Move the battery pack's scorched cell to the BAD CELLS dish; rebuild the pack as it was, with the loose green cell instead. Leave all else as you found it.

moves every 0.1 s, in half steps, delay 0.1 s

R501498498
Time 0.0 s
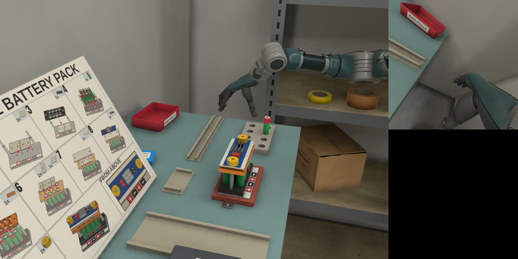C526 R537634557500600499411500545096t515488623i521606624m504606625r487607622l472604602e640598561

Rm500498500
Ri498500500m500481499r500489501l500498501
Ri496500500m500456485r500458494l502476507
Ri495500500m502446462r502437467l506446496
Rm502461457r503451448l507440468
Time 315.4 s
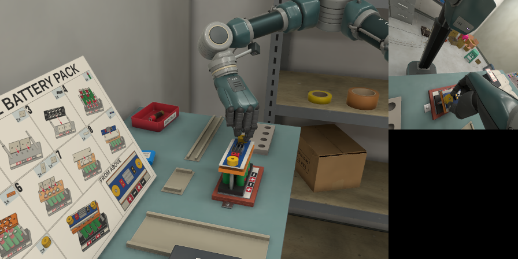C526 R527604454500600500541500409004t512534624i516562625m507544568r490541561l478540555e589540501

R506504498500506500500t504505499i501496499
hold
Ri500496499
hold
R503504498500496500500t505501500i500499500m500500502r500500501l501500501
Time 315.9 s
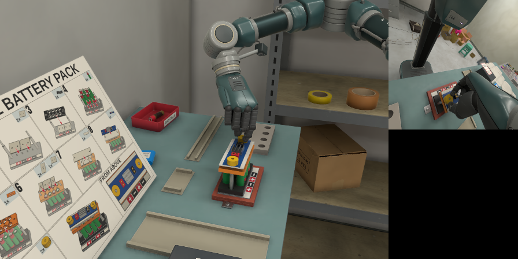C526 R527604454500600500536500407004t511534623i516562624m507544568r490541561l478540555e590540501

R503504498500494500500t505494501i500505501m500499503r500500502l501499503
Rt504489501i499509501m499500505l501498503
R503502498502502499500t504489501i499509501m499499503r500500502
R502488496t502492500i499505500m500500502r500500502l500500502
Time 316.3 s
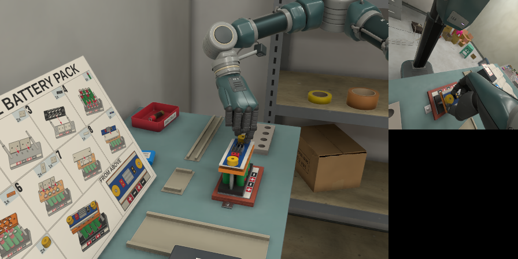C526 R528604454500600500538500407015t514526624i515569626m506543573r490541563l479538558e590541501

R501474494500498500500t501497500i500501500m500500501r500500502
R498466487500480500500
R494468477500460500500t500501500r500499501e457484476
R490478463500432500500r500499501e430486460
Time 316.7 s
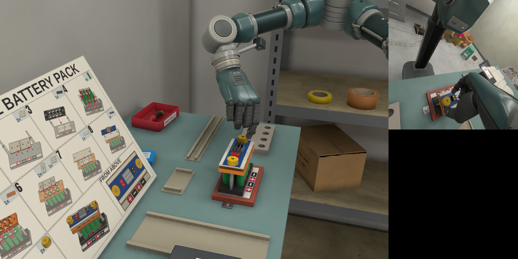C526 R528600453500600500544500410021t515522624i515571626m506543574r490541565l479539559e589539500

R486490454500412500500e414492447
R485498448500402500500e410494437
R487500448502400499500e414496432
R487498448502400499500e424498433
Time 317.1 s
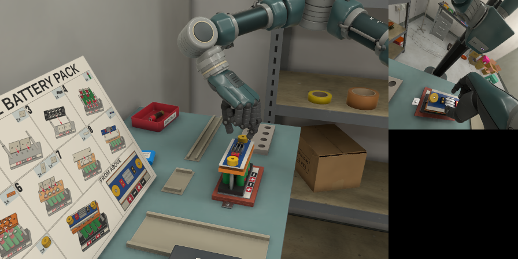C526 R525598444500600500588500452020t515522624i515571626m506543574r490540566l479539559e573537490

R487498448500400500500e433496432
R486500449500402500500e443492432
R488500450502404499500e454476430
R489504454502414499500e466474438
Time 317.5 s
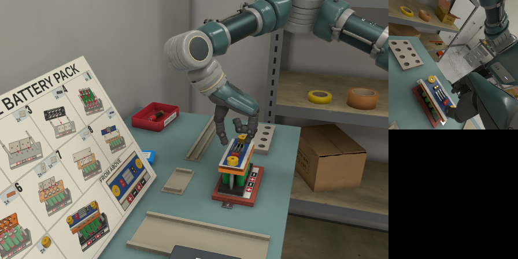C526 R521598433500600500596500528020t515522624i515571626m506543574r490540566l479539559e558534473

R492510462500430500500e475486454
R496518479500458500500e485502477
R499522491
R501516497500498500500
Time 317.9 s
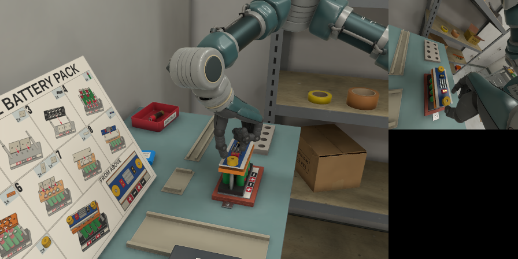C526 R520601428500600500581500558020t515522624i515571626m506543574r490540566l479539559e554533467

hold
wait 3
R502500499
hold
hold
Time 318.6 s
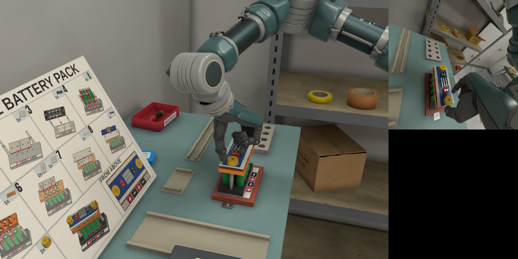C526 R520602428500600500582500558020t515522624i515571626m506543574r490540566l479539559e554533467

R502502499
hold
hold
hold
R502506499t500505500i500494500
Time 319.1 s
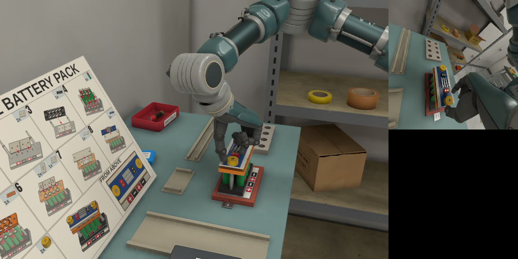C526 R520602428500600500582500558020t515522624i515571626m506543574r490540566l479539559e554534467

R501514497
R501514497t500505500i500494500
Rt499504500i500494500
Rt499504500i500494500
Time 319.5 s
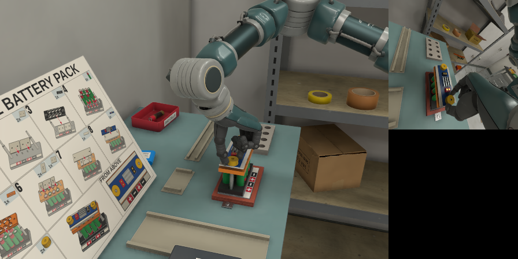C526 R520605428500600500582500558012t515527624i515565626m506543574r490540566l479539559e553535467

R503500498500504500500t500499500i501493500
R503500498500522500500t501504499i501494498
R501500497500548500500t501512497i502489496m500500498r500500498l500501498e503506508
R501500497501580502500t502519494i502485494m500500497r500500497l501500497
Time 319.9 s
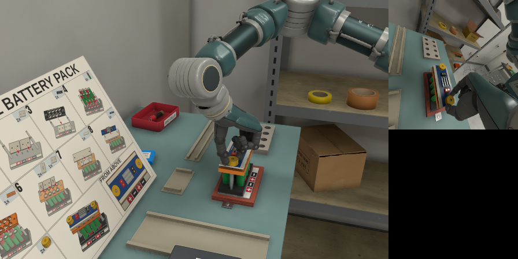C526 R520605428500600500587500550010t515527625i516561626m506543574r490540566l479539559e553535468

R501500497501604502500t502514496i501489496m500500497r500500497l501500497e515512531
R503500498498616501500t503508498i501493498m500500497r500500497l501500497e529510548
R503500498498620501500m500500497r500500497
R503500498500620500500i501492498m500500497r500500497l500500498e553508566
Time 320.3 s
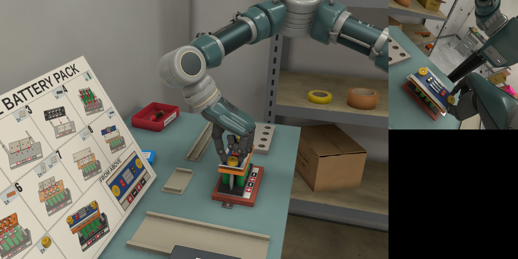C526 R520605428500600500595500470009t515529624i516562626m506544569r490540561l479539555e559537477

R501500497500620500500m500500497r500500497l500500498e562516572
R499500496501620502500t502508498i500492497m500500497l500501498
R499500496499620503500t503510498i501490497m500500497r500501498l500501498
R501500497499620503500t503511497i501488496m500500497
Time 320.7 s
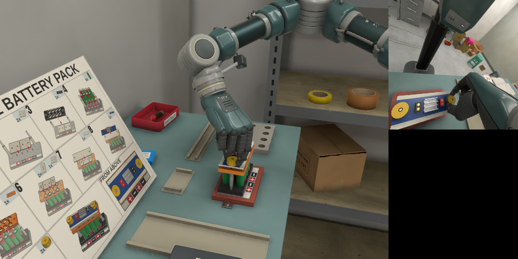C526 R520605428500600501550500414008t514530624i516562625m506544566r491540559l479540553e569539488

R500500500501618502500t504513497i502487496m500501498r499501498l500501499
R500500500501614502500t506514496i502485495m500501498r499501499l500501499
R502500499501608502500t512516496i502483494e568442512
R503498501499590503500t517516496r500502499l500501499
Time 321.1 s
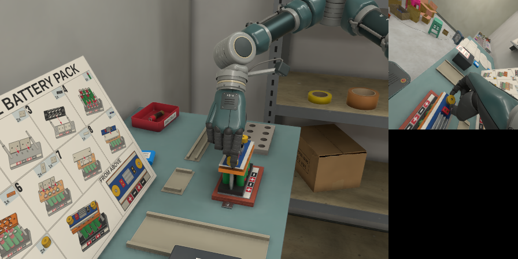C526 R520605428500600500473500404007t507532623i517561625m506545563r490541557l478541551e585536498

R506500498501566502500t512513496
R505502497503550501500
R505502497503544501500e501420454
R505502497502542499500
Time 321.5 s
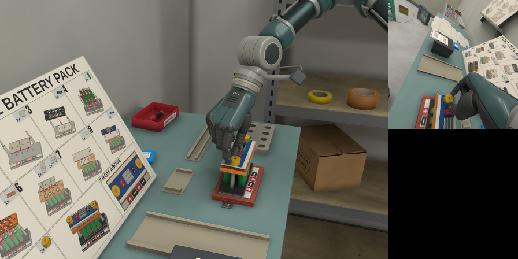C526 R519604428500600499433499426004t511533623i516560625m506545563r490543556l478542551e592522495

R508502497502542499500e496430447
R508504494502542499500e496460464
R507506493502542499500t510512497i502490497e496484483
R506506494502540499500e493506500
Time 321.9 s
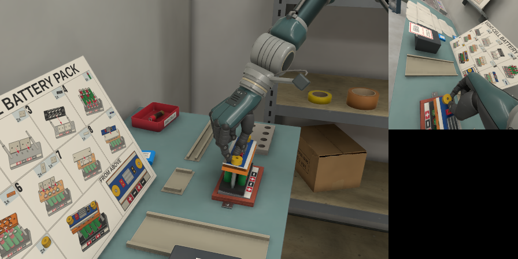C526 R520604429500600499412500452000t512535622i516556624m506545563r490543556l478542551e592508485

R504506492503540501500t505511497i502488495e492526517
R504506492503540501500e489540527
R504508495503552501500e480552528
R504506495503578501500e458560520
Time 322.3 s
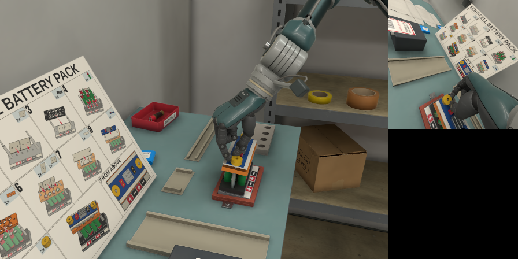C526 R520604429500600499402500480000t508538621i517554623m506545563r490543556l478542551e591514489

R504504495503602501500
R503502493501616502500
R502502492503618501500
R502500492503620501500t506503500i501492498e410484408
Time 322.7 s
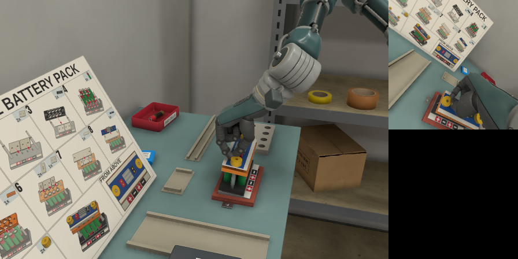C526 R520604429500600498410501544000t511545619i517550622m506545563r490543556l478542551e580518485

R501500494503614501500
R503500493504592499500t506502501i501493498
R503500493504564499500t507502500i502492497e462502453
R504500495502534499500t507500501i501494497
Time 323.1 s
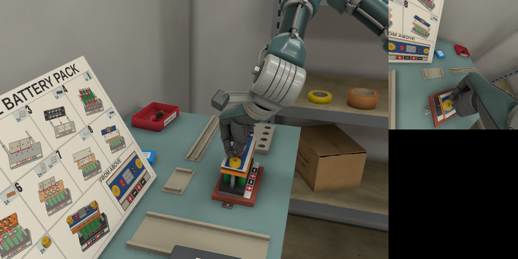C526 R520604429500600499465500594000t509548619i518549623m506545563r490543556l478542551e564516468

Rt507494503i500499500m500500501l500500501
Rt507491504i499501501m500500503r500499502l501499502
Rt506491504m500499504r500499503l501498503
Rm500499504r500499503
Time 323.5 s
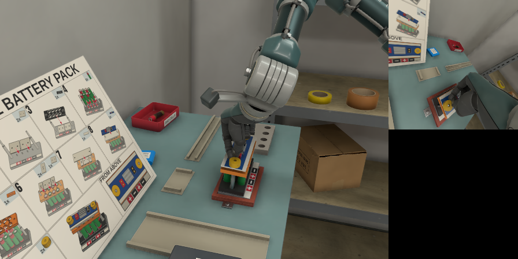C526 R520604429499600499471501596000t509548619i518550623m506544565r490542557l478541552e564516467

Ri499501500
R503502493502494499500t506487504i498507501m500500503r500500502l500500502
Rt506479505i498516502m500500505r500500503l500499504
R503500493502494499500t506475505i498521502m500500505r500500504l500499503
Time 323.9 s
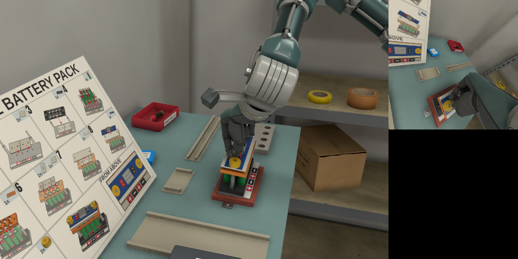C526 R520604429499600499469501595000t509547619i517551623m506544569r490542560l478540555e564516467

R504496492502490499500t507473506m500499503
R503492491502472499500t506470506i498518503m500500502r500500502l500500502
R504490492502450499500t504470505i498514502r500500502
R504494495502422499500t503469504i498511501e543500551
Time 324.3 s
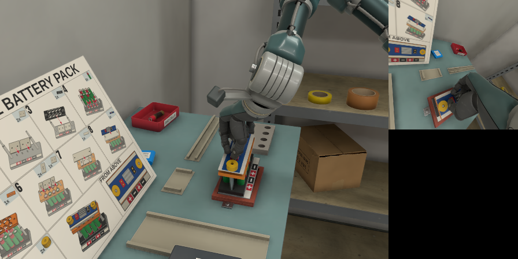C526 R520602429499600499458500591006t516535621i516569625m506543574r490541564l478539558e565515468

R502500496502404499500t500482501r500499501l501500501
R502500499502394499500t498504500i500497500e570518581
R500500500502392499500t497512500i500494500r500499501
R502498499501392502500e583532579
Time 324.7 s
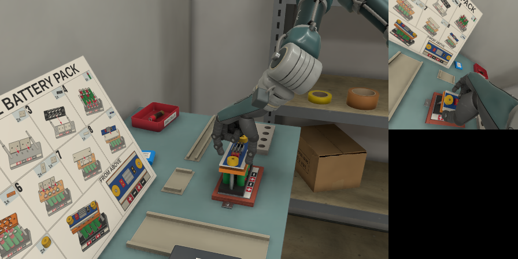C526 R520602428501600500407501537028t516516625i515574626m506543574r490540566l479539559e580518485

R502500499501396502500i500497500
R501498497501408502500t500502500
R499498498500418500500
R499500498500426500500
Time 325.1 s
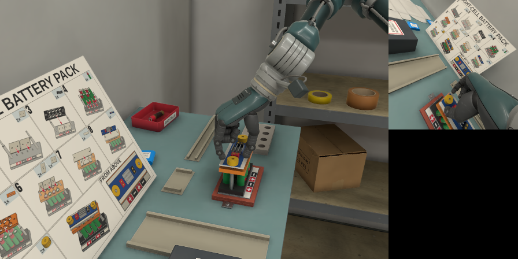C526 R521602428500600500402500479021t515521625i515572626m506543574r490540566l479539559e590523494

R499498498500436500500e520538527
R499500498501452502500
R502500499
R501498497500492500500
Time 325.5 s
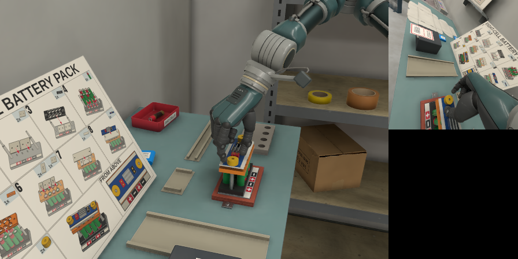C526 R520602428500600500418500443021t515522625i515571626m506543574r490540566l479539559e594529499

R502498496500498500500
hold
hold
hold
R502510496t500503500i500496500
